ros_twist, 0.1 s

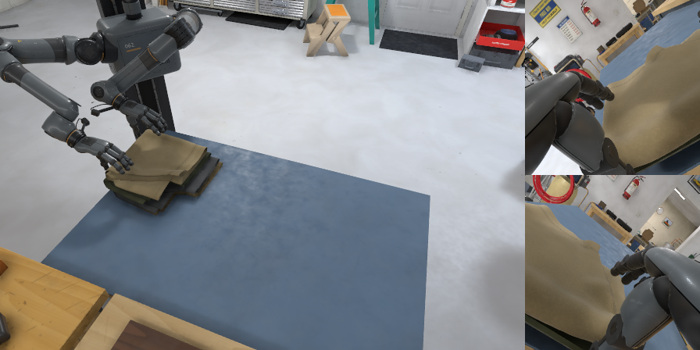R 548 -311 886, 34 24 -91, 75 51 42, 96, tips 17 -14 121, 29 106 123, 6 107 125, -18 107 121. L 433 -151 887, 34 24 -91, -76 -50 -42, 96, tips 17 13 122, 29 -106 123, 6 -107 125, -18 -107 121. Base. Camera 1557 -397 1701, -59 40 -70, 56 83 0

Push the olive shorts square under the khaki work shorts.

right_twist: {linear: {x: -0.006, y: 0.000, z: 0.002}, angular: {x: 0.00, y: 0.00, z: 0.00}}
right_gripper: {position: 0.096}
right_thumb: {thumb_x: 0.000, thumb_y: 0.000, thumb_z: 0.000}
right_index: {index_x: 0.000, index_y: 0.000, index_z: 0.000}
right_middle: {middle_x: 0.000, middle_y: 0.000, middle_z: 0.000}
right_ring: {ring_x: 0.000, ring_y: 0.000, ring_z: 0.000}
left_twist: {linear: {x: -0.005, y: -0.002, z: 0.002}, angular: {x: 0.00, y: 0.00, z: 0.00}}
left_gripper: {position: 0.096}
left_thumb: {thumb_x: 0.000, thumb_y: 0.000, thumb_z: 0.000}
left_index: {index_x: 0.000, index_y: 0.000, index_z: 0.000}
left_middle: {middle_x: 0.000, middle_y: 0.000, middle_z: 0.000}
left_ring: {ring_x: 0.000, ring_y: 0.000, ring_z: 0.000}
cmd_vel: {linear: {x: 0.000, y: 0.000}, angular: {z: 0.00}}
